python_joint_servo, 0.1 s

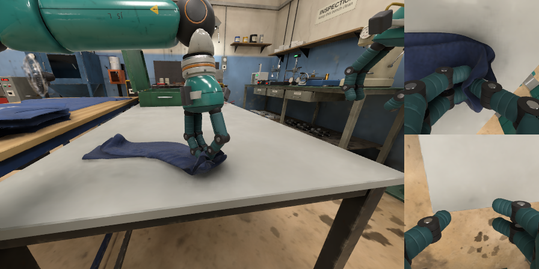R joints 91 98 -54 118 95 -83 35, 480 -339 146, 18 1 -98, 97 18 18, 44, tips 0 -31 146, 12 30 146, -12 30 147. L joints 102 39 -68 99 -90 88 -57, 446 -11 36, -14 -11 -98, -72 -67 18, 0, tips 0 5 141, 12 -7 145, -12 -6 145. Torso joints 371. Base. Head 0 20. Camera 187 0 174, 94 0 -34, 0 -100 0
right.servo_j([1.591, 1.702, -0.943, 2.055, 1.661, -1.452, 0.618])
right.gripper.move(0.044)
right.move_thumb(0.000, -0.031, 0.146)
right.move_index(0.012, 0.030, 0.146)
right.move_middle(-0.012, 0.030, 0.147)
left.servo_j([1.777, 0.677, -1.180, 1.720, -1.575, 1.540, -0.988])
left.gripper.move(0.000)
left.move_thumb(0.000, 0.005, 0.141)
left.move_index(0.012, -0.007, 0.145)
left.move_middle(-0.012, -0.006, 0.145)
torso.move(0.371)
base.move(0.000, 0.000, 0.000)
head.move(0.000, 0.348)

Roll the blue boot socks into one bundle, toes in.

left.servo_j([1.738, 0.707, -1.128, 1.678, -1.495, 1.521, -1.078])
left.move_thumb(0.000, -0.014, 0.130)
left.move_index(0.012, 0.010, 0.136)
left.move_middle(-0.012, 0.011, 0.136)
head.move(0.002, 0.349)
